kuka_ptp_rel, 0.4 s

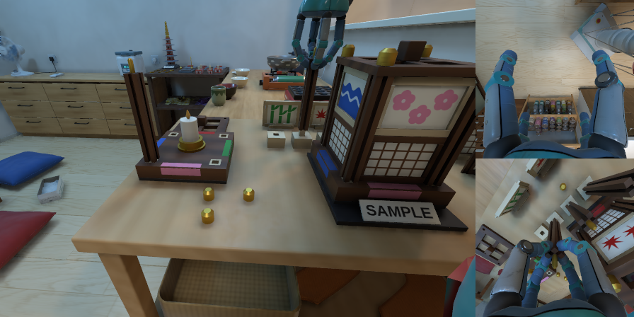R joints 68 98 -64 107 103 -85 -110, 398 -475 183, 0 0 -100, -71 71 0, 11, tips 0 -12 122, 12 0 122, 0 12 123, -12 0 121. L joints 113 99 -83 118 -60 102 -46, 337 381 332, 0 0 -100, 0 -100 0, 126, tips 0 73 123, 73 0 123, 0 -73 123, -73 0 123. Torso joints 392. Base. Head -41 30. Camera 146 -59 229, 66 -57 -50, -65 -76 0

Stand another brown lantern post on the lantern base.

R: PTP_REL {A1 8.79, A2 -5.41, A3 -0.37, A4 -3.78, A5 1.35, A6 -7.52, A7 3.72}
R: GRIP(0.0)
R: SET_ring({ring_x -0.1, ring_y 0.0, ring_z 1.6})
L: PTP_REL {A1 -0.03, A2 0.00, A3 -0.02, A4 -0.04, A5 -0.03, A6 -0.02, A7 -0.05}
